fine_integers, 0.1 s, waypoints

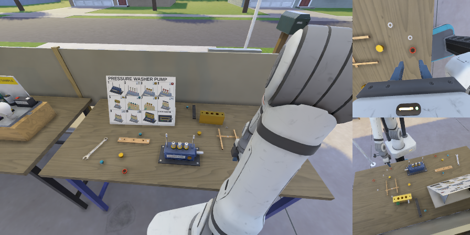R 290 -205 96, 0 0 -100, -97 26 0, 40. Base. Camera 5 135 703, 73 -13 -67, -18 -98 0
29016,-20516,9575,-19103,24863,13,3998,0,0,0

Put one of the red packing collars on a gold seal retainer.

28364,-21384,6508,-19196,24890,-38,3998,13,0,0
